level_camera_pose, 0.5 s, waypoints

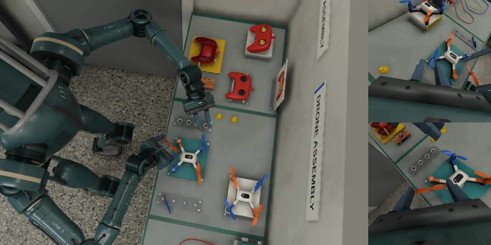R -63 1180 297, 48 72 51, 72 1 -70, 81. L 67 1149 363, 25 67 -70, -94 -1 -34, 26. Base. Camera 1253, -1 95 31, 100 1 0
R484795324548572551572501430081 L517787341525567430406499466026 B500500500

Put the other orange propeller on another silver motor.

R483795327545571554575502434077
